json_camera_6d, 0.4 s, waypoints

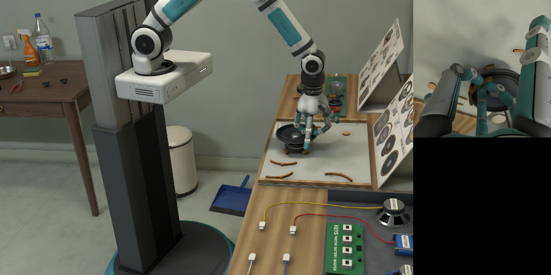R 355 -12 1680, 9 89 45, -78 -22 59, 6, tips 0 -10 133, 108 -35 133, 7 8 133, -7 9 133, -109 -36 133. Base. Camera 863, -9 -89 -45
{"arm": {"position": [0.355, -0.012, 1.680], "rotation": [-0.619, 0.406, -0.672, -0.780, -0.219, 0.586], "gripper": 0.006, "thumb": [0.000, -0.010, 0.133], "index": [0.108, -0.035, 0.133], "middle": [0.007, 0.008, 0.133], "ring": [-0.007, 0.009, 0.133], "little": [-0.109, -0.036, 0.133]}, "base": [0.000, 0.000, 0.000]}

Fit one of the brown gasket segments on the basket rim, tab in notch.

{"arm": {"position": [0.356, -0.005, 1.683], "rotation": [-0.620, 0.406, -0.672, -0.780, -0.219, 0.587], "gripper": 0.003, "thumb": [0.000, -0.009, 0.132], "index": [0.109, -0.035, 0.133], "middle": [0.006, 0.008, 0.132], "ring": [-0.006, 0.008, 0.132], "little": [-0.109, -0.036, 0.133]}, "base": [0.000, 0.000, 0.000]}
